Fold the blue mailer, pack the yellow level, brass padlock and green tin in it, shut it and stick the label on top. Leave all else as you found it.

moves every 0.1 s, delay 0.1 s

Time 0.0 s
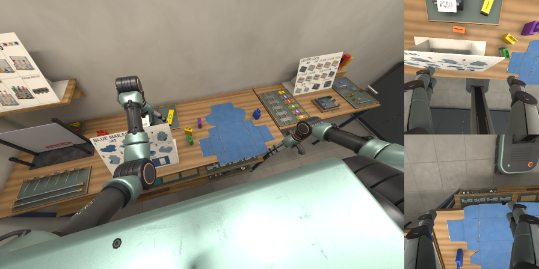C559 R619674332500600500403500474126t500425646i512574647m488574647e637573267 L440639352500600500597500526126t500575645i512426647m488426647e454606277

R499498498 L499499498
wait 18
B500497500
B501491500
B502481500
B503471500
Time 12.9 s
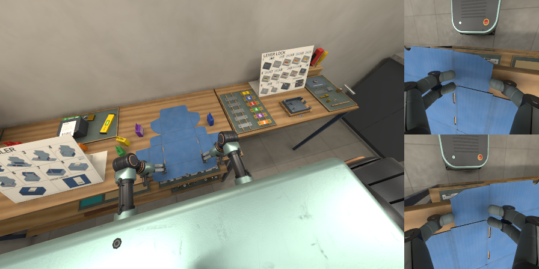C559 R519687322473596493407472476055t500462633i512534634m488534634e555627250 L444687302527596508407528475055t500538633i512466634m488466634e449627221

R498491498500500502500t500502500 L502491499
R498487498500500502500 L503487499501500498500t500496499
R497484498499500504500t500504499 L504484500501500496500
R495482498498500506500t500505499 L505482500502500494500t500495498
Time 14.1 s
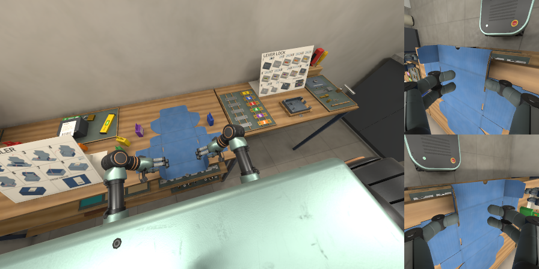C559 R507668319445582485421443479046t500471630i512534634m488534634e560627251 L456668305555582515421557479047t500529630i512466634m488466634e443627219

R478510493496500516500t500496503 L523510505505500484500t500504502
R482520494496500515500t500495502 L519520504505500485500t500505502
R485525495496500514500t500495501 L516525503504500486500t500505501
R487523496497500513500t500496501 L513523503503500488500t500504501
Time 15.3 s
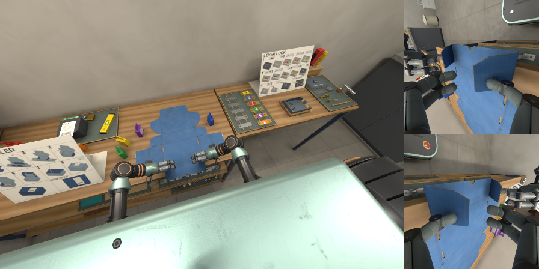C559 R500674316426567491437427472047t500468631i512532633m488532633e564627245 L464674306568567530431572494047t500532631i512468632m488468632e444626212

R511503500513502497500t500519490i500482491m500482491 L491503495510498509500t500481491i500518492m500518492
R509503500513501498500t500497502i500501500m500501500 L492503495511498509500t500503502i500500501m500500501
R508503500513501498500i500505502m500505502 L493502496510498508500i500495502m500495502
R506502500511502498500t500492505i500505503m500505503 L495502497509498507500t500508505i500495503m500495503
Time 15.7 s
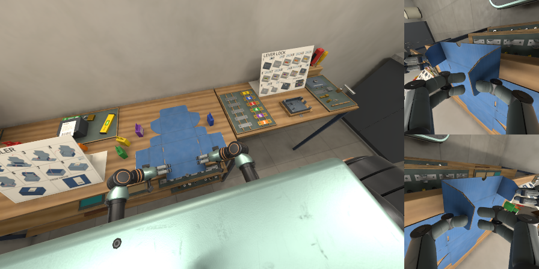C559 R505675317429571507433437460015t500485624i512517627m488517627e567625236 L459675304557571542422562502016t500516624i512483627m488483627e445625203

R504502500510503499500i500501501m500501501 L496502499508498506500
R503502501509502499500t500503500i500497500m500497500 L497502499507498505500t500497500i500503500m500503500
R503502502509502499500t500505499i500498499m500498499 L498502500507498505500t500495499i500503499m500503499
R502502502509502499500t500504500i500497500m500497500 L498502500507498506500t500496500i500503500m500503500
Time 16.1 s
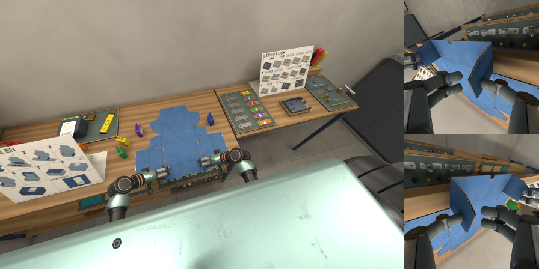C559 R507676318431570519431445453028t500477629i512522630m488522630e567623231 L457676304550570551416554507028t500523629i512478630m488478630e447623198

R502502501509502499500t500502499i500498499m500498499 L497502500507498506500t500498499i500502499m500502499
R502502501508502499500t500508496i500493497m500493497 L497502500506498505500t500492496i500507497m500507497
R502501500505501499500t500515491i500487494m500487494 L499501500504499503500t500485491i500513494m500513494
R501500500t500515491i500487494m500487494 Lt500501501i500500501m500500501
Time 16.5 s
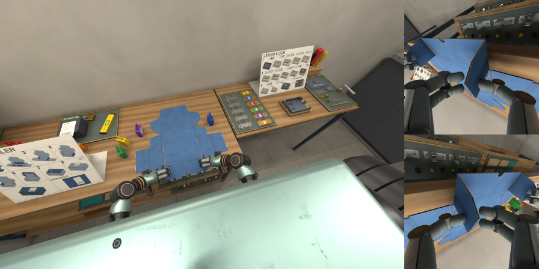C559 R508677319433568530429453448019t500482628i512518629m488518629e566622226 L456677305542568559412547509019t500518628i512482629m488482629e450622194

Rt500509496i500491497m500491497 Lt500498500i500503500m500503500
Rt500490507i500507505m500506505 Lt500509506i500494504m500495504
Rt500487509i500508506m500508506 Lt500505504i500497503
Rt500489509i500505505m500506505 Lt500502503i500499502m500499502
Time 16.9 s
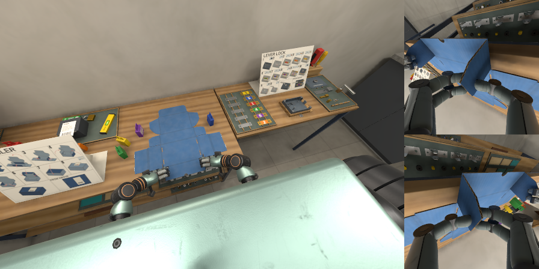C559 R508677319433568531428454448004t500491624i512512628m488512628e566622225 L456677305542568560412546510011t500514627i512486629m488486629e450621194

Rt500498502i500500501m500501501
Rt500505498i500498498m500498498 Lt500497499m500501499
Rt500510495i500494496m500494496 Lt500492497i500505498m500505498
Rt500504498i500497499m500497499 Lt500488494i500508496m500509496
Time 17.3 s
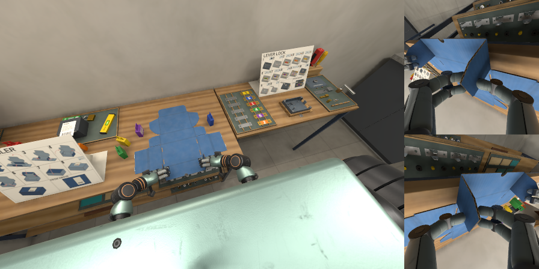C559 R508677319433568531429454448017t500482631i512516631m488517631e566622225 L456677305542568560412546510015t500516630i512485631m488485631e450621194

Rt500506497i500494498m500495498 Lt500488493i500510495m500510495
Rt500509494i500492496m500492496 Lt500494496i500505497m500506497
Rt500509495 Lt500495498i500505498m500505498
Rt500512492i500490494m500489493 Lt500492496i500508496m500508497
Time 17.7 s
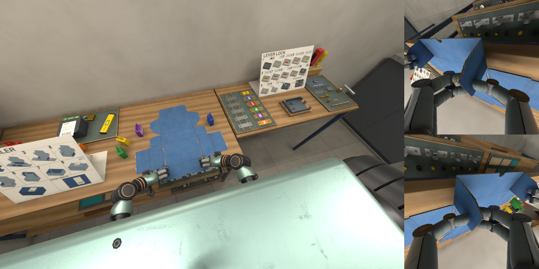C559 R508677319433568531428454447007t500488627i512511629m488513629e566622225 L456677305542568560412546509005t500510627i512488629m488488629e450621194

Rm500490494 Lt500491496i500509496m500509496
Rt500513492i500489494m500488494 Lt500486491i500513492m500513492
Rt500514492m500488494 Lt500485490i500514492m500514491
Rt500516491i500487493m500486493 Lt500483490i500515492m500515491
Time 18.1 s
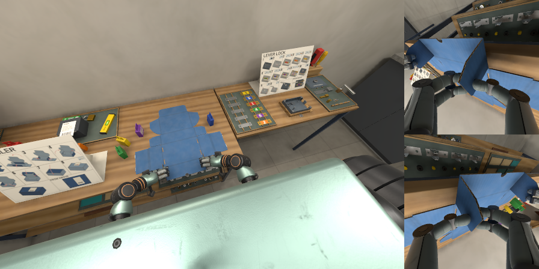C559 R508677319434568531428454447004t500489626i512510628m488511628e566622225 L455677305541568560411545509004t500510627i512489629m488489630e450621194

Rt500516490i500486493
Li500515491
Rm500486492
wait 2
R496498504492500499500 L500499503493499497500
R494497508485499497500 L499498506486499495500
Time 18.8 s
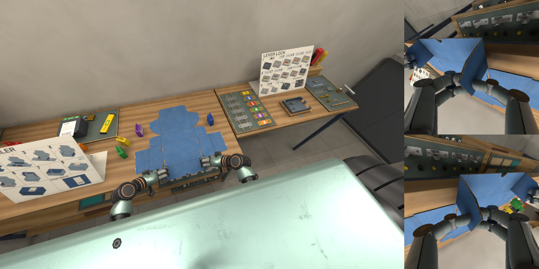C559 R508677319434568531428455447004t500490627i512510629m488510629e566621225 L455677305541568560411545509004t500510627i512489630m488489630e450621194

R494497511482499496500 L498498509482499494500
R494498512481499496500 L498498510481499493500
R495500511480500496500 L498499511481500493500
R495501511480500496500 L499500511481500493500
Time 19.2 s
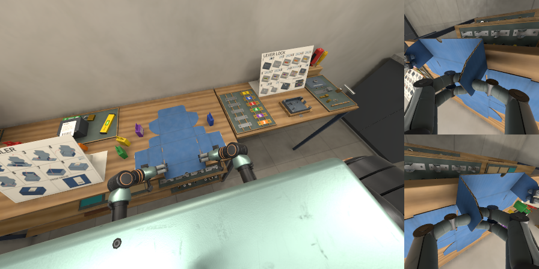C559 R507676323438577514426449457003t500490627i512510629m488511629e563625238 L454676307544578545414551497003t500509627i512489630m488489630e447625204

R495502511480500495500 L499502512481500494500
R495503511480500495500 L499503512481500494500t500485492i500515490m500516490
R495504511480500495500t500515492i500486491 L498504512480500493500
R495506511480500495500 L498506512480500493500
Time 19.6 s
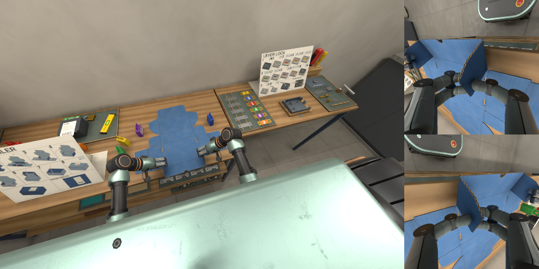C558 R506676327444583493422445471003t500491625i512510629m488511629e558627255 L453676312550583524418555483003t500509626i512489630m488489630e444627221

R495507511480501495500t500514494m500485491 L498507511481500494500
R495508510480501495500 L499508511481500494500
R495509509481501495500 L499509510481499494500
R495510509483501496500 L499509510484499495500t500487494i500516490
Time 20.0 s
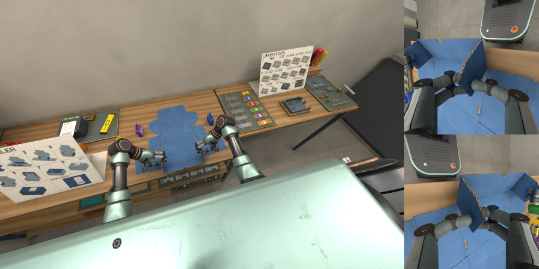C559 R505676331451582470417445486002t500492625i512510629m488511629e554625273 L452676316557582501422554468003t500508626i512489630m488489630e439626239

R495511509492501499500t500512496i500485490 L499511510493499497500
R495513510503501502500 L499512511503500500500
R495515509509500503500t500510498i500484490m500484489 L499513510509500502500t500488497m500516489
R496515508510501503500 L499514510510499502500t500490499m500517488
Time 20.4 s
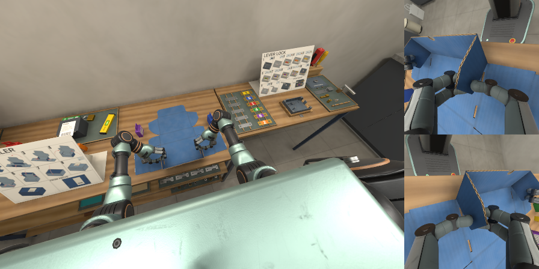C559 R503679335453579461416446493000t500494623i512511629m488511630e553622281 L451679320560580492424553462001t500507623i512489630m488489631e438623248

R496516508509501503500t500507501i500483489m500483487 L499515510510499502500
R496516507509501503500t500506503i500485490m500485488 L499515510510499502500t500493502i500515490m500516487
R497511504506501502500t500502506i500488492m500487489 L501510506507499502500t500497504i500513492m500513488
Rt500500505i500491495m500491493 Lt500499504i500509495m500509492
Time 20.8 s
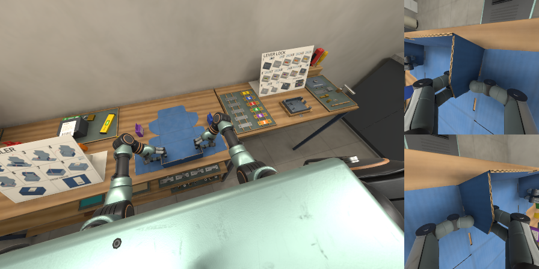C559 R502685340450582472418445485000t500495621i512511629m488511631e553622282 L449685324557582502422555470000t500505622i512489630m488489632e437623248

R498503499t500500502i500496499m500496498 Lt500500502i500504499m500504498
R498502499t500499500i500500501m500501499 L501502501t500501500i500499500m500499500
Rt500497501i500501500m500502499 L501501501t500503501i500498500m500498500
R499500500t500499501i500500499m500500499 Lt500501501i500500499m500500499
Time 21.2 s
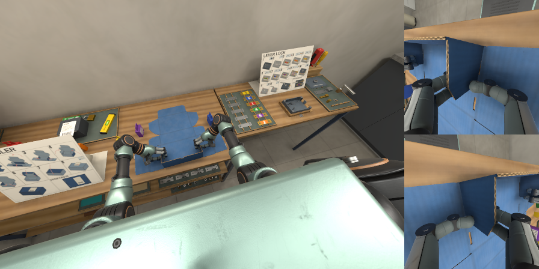C559 R502685341449582474418444485000t500495620i512512630m488512632e553622281 L449686325556582505422555471001t500506622i512488630m488488633e438623247

R500497501t500498502i500501499m500501500 L500497501t500502501i500499500m500499499
R500495502t500496502i500504500m500504500 L498494502t500504501i500497500m500495499
R501494504t500489506i500509501m500509500 L497493504t500511504i500492500m500490499
R501493506t500492506i500504501m500503500 L496493504t500507505i500497500m500497499
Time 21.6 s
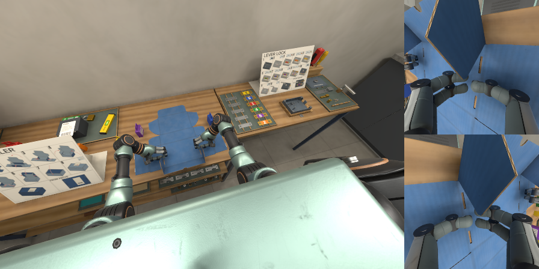C559 R501685341449582474418444485004t500492622i512513629m488514631e553622280 L449685326556582505422555471005t500508623i512486630m488486632e438623247

R505491510501501498500t500488506i500507501m500507500 L491491505499499502500t500512505i500493500m500493499
R510490513502502496500t500494503i500502501m500502500 L485490506499498504500t500506503i500497501m500498500
R518490513503502494500t500490503i500507500m500507500 L478490502500498506500t500510503i500493501m500493500
R526491512505501494500t500497501i500502500m500501500 L472491496501499508500t500503501i500498501m500498500
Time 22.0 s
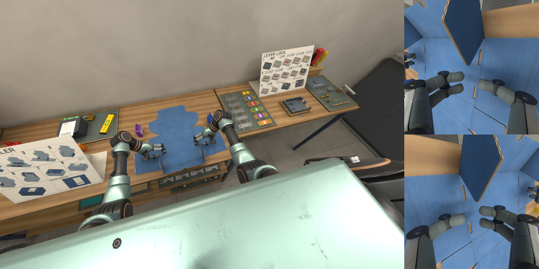C559 R503682345451584476417447485024t500480629i512520631m488521631e553621283 L445682328554584505421553469024t500520629i512479630m488479631e436622249

R532492510506500494500t500492501i500507499m500507499 L468492491501500509500t500508501i500493500m500493500
R536494507505499493500t500498500i500502500m500502500 L466494488501501509500t500502500i500498500m500498500
R536496506505498493500t500492499i500508500m500508500 L466495486501501508500t500507500i500492500m500493500
R537497507506498493500t500498499i500502500m500502500 L465496486501502508500t500502500i500498500m500498500
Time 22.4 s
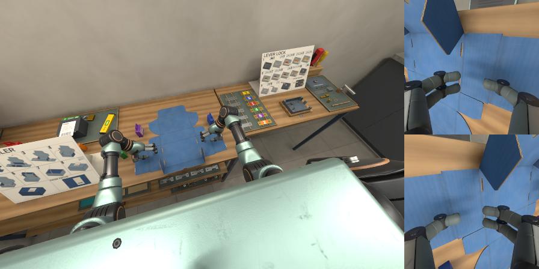C559 R516679350459589482412456482036t500473630i512526630m488526631e560622283 L432679326543590507415543469037t500527630i512474631m488473631e430622246

R536498506506498494500t500493503i500508503m500508503 L466498486501502508500t500507503i500493503m500493503
R532499504505498494500 L470500487502502508500
R525502503504498495500 L477503490502502507500
R517505502504499496500 L484505493501501506500
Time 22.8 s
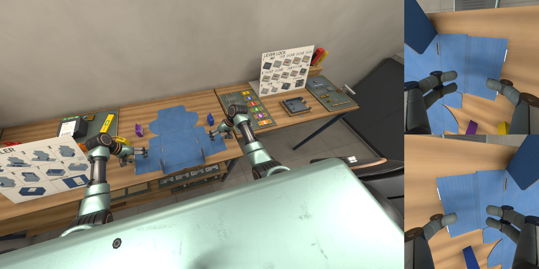C559 R531678353468594489409466476049t500466632i512533633m488533633e568622282 L417678320533594508410534472049t500533632i512468633m488467633e423622240

R509505501t500499500 L492504496t500501500i500499500
R503502500501500499500
hold
R500499499
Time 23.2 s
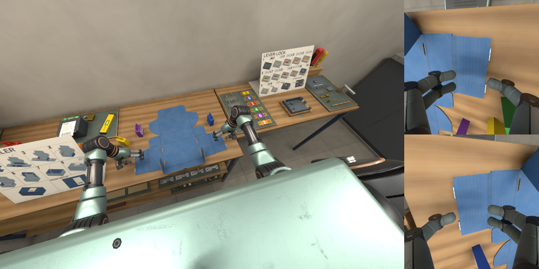C559 R536680354472595492408470474053t500465633i512534633m488534634e570622281 L413680318528596508408529473052t500535633i512466634m488466634e421621238

hold
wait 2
L501498499
hold
hold
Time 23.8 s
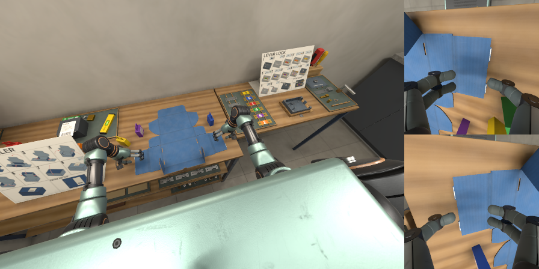C559 R536680354472596492408470474053t500464633i512534633m488534634e570622281 L413680318528596508408529473052t500535633i512466634m488466634e422621238

hold
R498506501501499500500 L500508498
R496513502501498500500 L499516497
R496515502 L500518498500499500500
R497514500 L502514500
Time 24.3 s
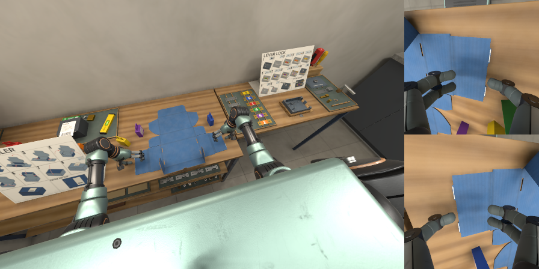C559 R535683355472596492408471473053t500464633i512534633m488535634e569622282 L413683318528596508408529473052t500535633i512466634m488466634e422622238

R497509498 L504508500
R496504497 L505503500
R495501497 L506501500
R495501497 L506501501
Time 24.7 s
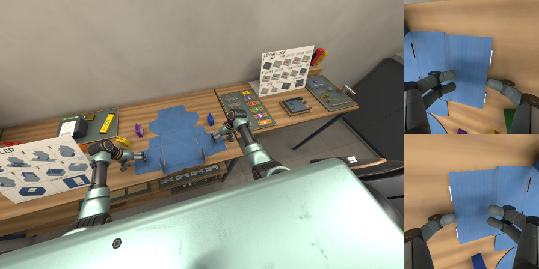C559 R534687355472596492408471472053t500465632i512534633m488535634e567622282 L414687318528596508408529473052t500535632i512466634m488466634e424622239

R496501498 L505501501
L503500500
R498498498t500502501 L503498500t500498501
R498494498t500503501 L503494500
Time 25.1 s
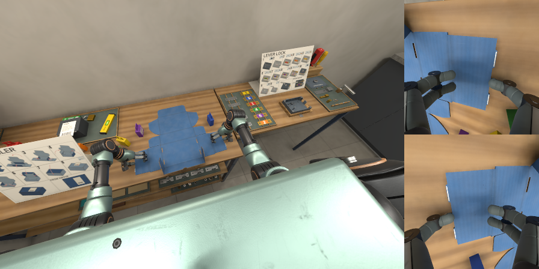C559 R533687355473596492408472472055t500463632i512534633m488535634e566622282 L415687319527596508408528472054t500537632i512466634m488466634e425622239

R497490498 L503490500501500499500
R497486498499499502500t500505499 L504486500501500498500t500496500
R495484497499499504500t500506499 L506484500501500496500t500495499
R493482497499500505500 L508482501502500495500t500493498
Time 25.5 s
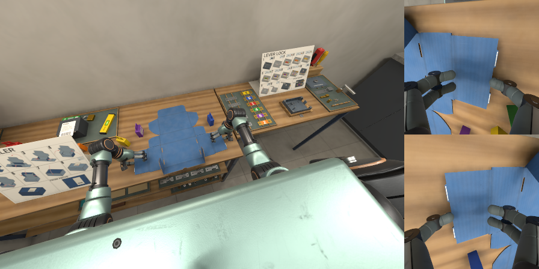C559 R532684354472596492409471472056t500461634i512534633m488535634e566622281 L415684319528596509408529473056t500539634i512466634m488466634e424622238

R491482496498500506500t500508498 L510482502502500494500
R488483495498500507500t500510497 L512483503502500493500t500490497
R486484494497500508500t500511497 L515484503502500492500t500489497
R482484493497500509500t500512497 L518483504503501491500t500488497
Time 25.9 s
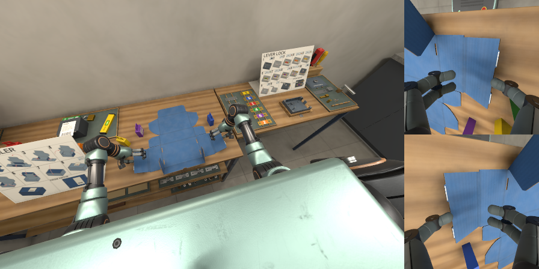C559 R530677354466594490411465473058t500459634i512534633m488535634e568622282 L418677320534594510410535473058t500541634i512466634m488466634e422622238

R478485492496500510500t500512498 L522484506503501490500t500487498
R475486491496500512500t500511499 L526486507503500488500t500488499
R474490491496500512500t500506501 L527490507503500488500
R478492492497500510500t500501502 L523492506503500490500t500498502
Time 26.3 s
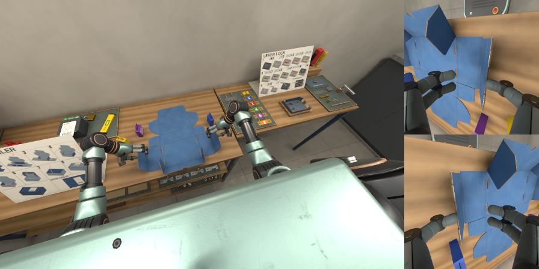C559 R522669352455589487415454474047t500471630i512534633m488535634e567622283 L425669322544589514415546475046t500529629i512466634m488466634e422622239

R496496497499500503500t500498503 L505496500501500497500t500502503
R516501503501500495500t500497502 L485501493499500505500t500503503
R526499506502500493500t500496501 L475499491498500507500t500504502
R523495508503500494500t500496501 L477496494498500506500t500505502
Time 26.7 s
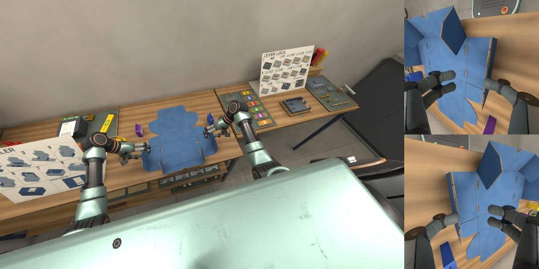C559 R521668351452587486417450475047t500471632i512534633m488535634e568622282 L427668322548587515417550476046t500529632i512466634m488466634e422622237

R504498515505500495500t500495501 L488497511501500507500t500505501
R482505523508500495500 L502504529504500509500t500504500
R466515530510500495500 L512515544506499510500
R462523532511501495500t500499500 L515523548506499510500
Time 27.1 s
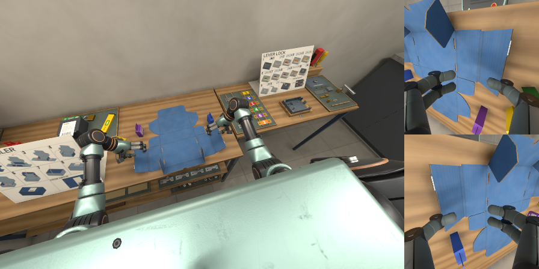C559 R522668358459591492414459472052t500466633i512534633m488535634e565621285 L421668327538591516412541476052t500534634i512466634m488466634e422621242

R464526528511501495500 L515526543506499510500
R472524520509501494500 L512524532505499510500
R484515510506501496500 L508515517
L503504504502500503500
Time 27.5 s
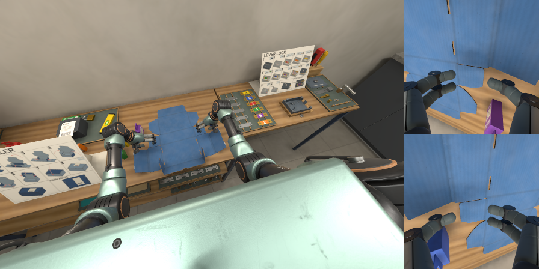C559 R508679369466594505410469468053t500465633i512534633m488535634e550618289 L427679344525594523407531477052t500535633i512466634m488466634e435620254

hold
hold
R500508499 L500507500500499500500
R498516500 L500515501500499499500
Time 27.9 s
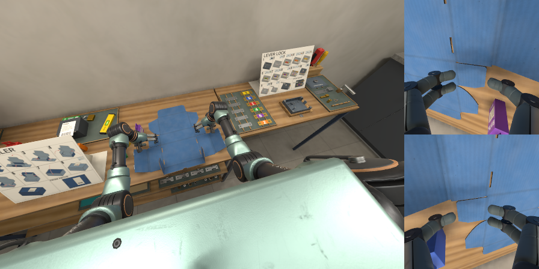C559 R507680370467594507410471467053t500465633i512534633m488535634e549618290 L427680346523594525407528478053t500535633i512466634m488466634e436620255

R498517499 L501516501
R497513499 L501513500
R497508497 L504508499
R496502497501500500500 L505503500
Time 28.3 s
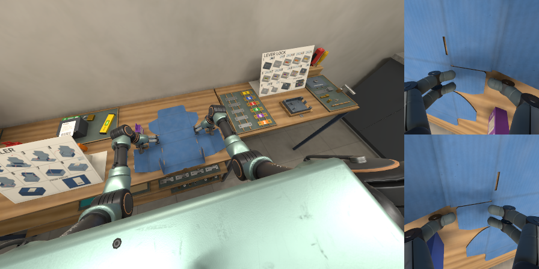C559 R506687370467594507410471467053t500465633i512534633m488535634e548617290 L428686346524594524407529477053t500535633i512466634m488466634e436619256

R495501496 L506502500
R494501497 L506501501
L505501500
Lt500499500
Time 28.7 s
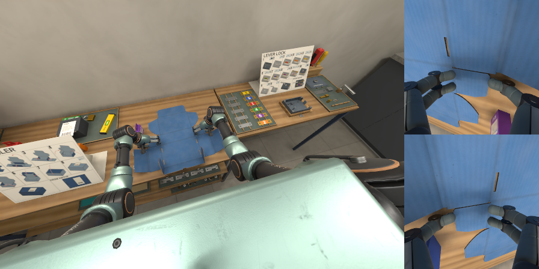C559 R504687370468594508410472467054t500464632i512534633m488535634e547617290 L429687347523594525407529477053t500536633i512466634m488466634e437619257

R498498498 L503498500
R498494498 L503495500
R498490498499500502500 L503490500t500497500
R497486498t500503500 L503486499501500498500t500496499
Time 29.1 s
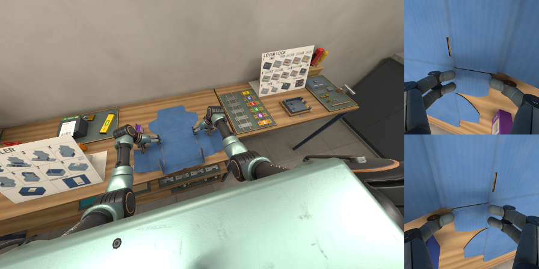C559 R504686369468594508410472467055t500462633i512534633m488535634e547617290 L430686347523594524407529477055t500538633i512466634m488466634e438619257

R497483497499499504500t500505499 L505483499501500496500t500495499
R495481496499499506500 L506482499501501494500t500494499
R492480496498499508500t500507498 L508480501502501492500
R489480495497498510500 L511479503503502490500t500493498
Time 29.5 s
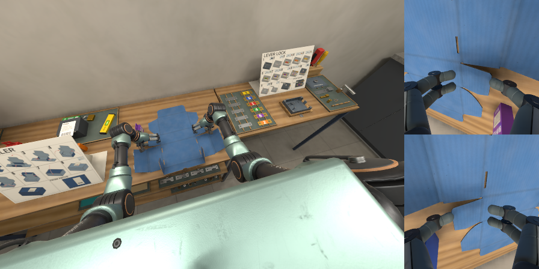C559 R503680369464593507411468467056t500461634i512534633m488535634e548618289 L431680347527593525408533478056t500539634i512466634m488466634e437620256

R484479494496497512500t500508498 L516479504504502488500t500492498
R480481492495497514500 L521480505505503486500
R477483491495497515500 L524483505505503485500t500494500
R476487491495497516500t500502501 L526488506504503484500
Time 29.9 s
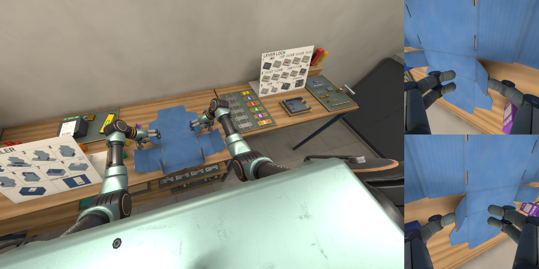C559 R498671368450587502418454466051t500467631i512534633m488535634e549618291 L436671349541587529413547483050t500533631i512466634m488466634e434619256

R476492492495497516500 L527494506504503484500t500500502
R476498491495497516500t500499501 L527500505505503484500t500503503
R479509491496497515500t500499501 L523510504505503484500t500505503
R483519493496498514500t500498501 L518519504504502485500t500505502
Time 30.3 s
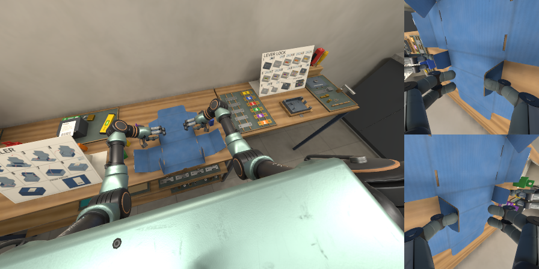C559 R487668364432573493432434467049t500468632i512534633m488535634e549617291 L447668352560574532425565490047t500530632i512466634m488466634e434619257

R486523495496498513500t500498501 L515523503504502487500t500504501
R488523496497498512500t500497501 L513523503504502489500t500504500
R493515497498499508500t500497501 L509515501503501492500
Rt500497501 L503504500501500497500
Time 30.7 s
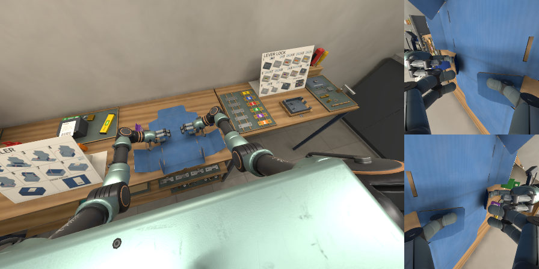C559 R480677362420558487447421469051t500467633i512534633m488535634e548613298 L454677354574559533439579496052t500534633i512466634m488466634e433616262

R506494499499500496500 L495494497497500503500t500502500
R513487502498501491500t500499499i500497497m500497497 L488486495493499507500t500500499i500502497m500502497
R517485506498502487500t500501499i500498500m500498500 L482485496492498509500t500498499i500501500m500501500
R517490507498502486500t500507497i500495499m500495499 L482490496491498510500t500492497i500505499m500505499
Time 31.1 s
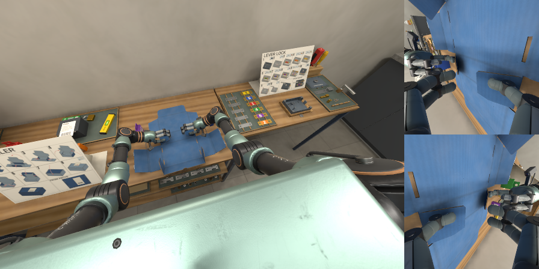C559 R482676362422561486444422471052t500465633i512534633m488534633e549613298 L452676353572561532437578493052t500536633i512467633m488466633e433616262

R514497507498501488500t500514495i500490498m500490498 L484496499491499508500t500486495i500510498m500510498
R511500508497500491500t500517492i500487495m500487495 L487500501492500506500t500483493i500514496m500514496
R509502508497500492500t500502500i500497499m500497499 L489502502493500505500t500482492i500517493m500517493
R507502508498500493500t500498502i500499500m500498500 L491502502494500505500t500501502i500501500m500502500
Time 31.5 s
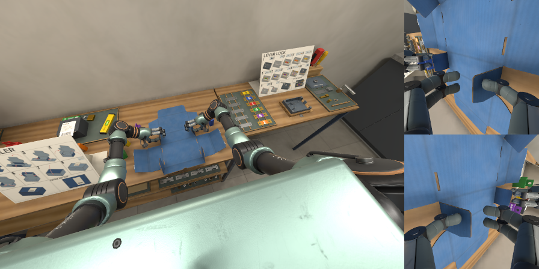C559 R488674366433573485431432474030t500478628i512524630m488524630e548612300 L445674353564573524429568483030t500523627i512476631m488476631e431614264

R505502506498500494500t500497502 L493501503495500504500
R503501505498500495500t500498500 L495502502496500503500t500507505i500497503m500497503
R502501504498500495500t500501500i500498500m500498500 L496502503496500503500t500503501i500501500m500501500
R502501505498500495500t500507497i500493498m500493498 L496502503496500503500t500499500i500501500m500502500
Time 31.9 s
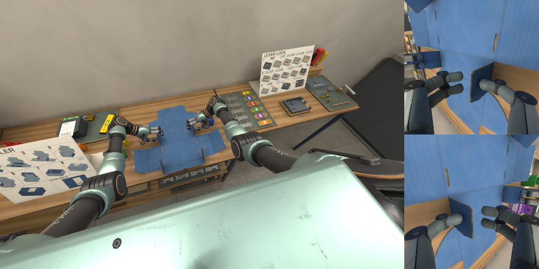C559 R490676369440578482425438477030t500476629i512523630m488523630e547607305 L441676354560578518425563478026t500522629i512478630m488479631e430610269

R502502505498500496500t500505500i500496500m500495500 L496501503496500502500t500496499i500502499m500502499
R502501505498500496500i500496501 L496501503496500502500t500491497i500506498m500506498
R501500502499500497500t500500501i500499500m500499500 L497500502497500502500t500499500i500501500m500501500
Rt500507496i500493497m500493497 Lt500495498i500505499m500505499
